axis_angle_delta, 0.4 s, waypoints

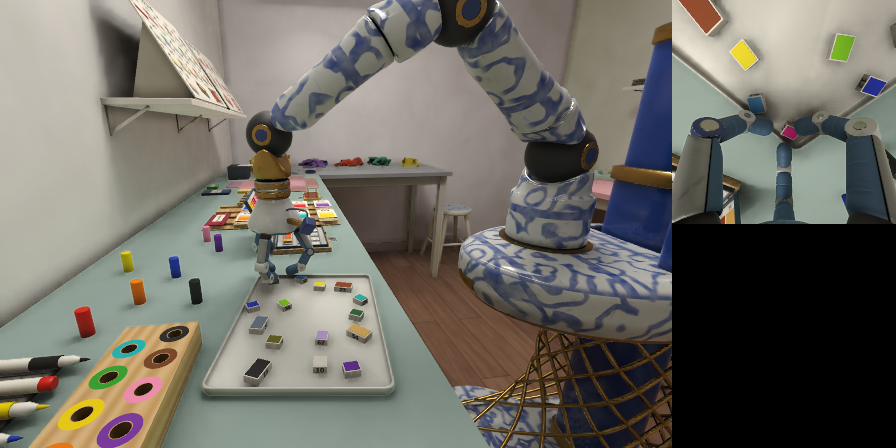R 587 49 16, 0 0 -100, 97 23 0, 27, tips 0 -22 132, 18 11 132, -19 11 133. Base. Camera 503 592 277, -4 -96 -29, -100 4 0

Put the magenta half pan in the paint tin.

position: 0.0 0.0 -0.6; rotation: 0.02 -0.10 -0.99 0.5; gripper: 1.7; thumb: 0.0 0.4 0.0; index: -0.4 -0.2 0.0; middle: 0.5 -0.3 0.0
base: 0.0 0.0 0.0
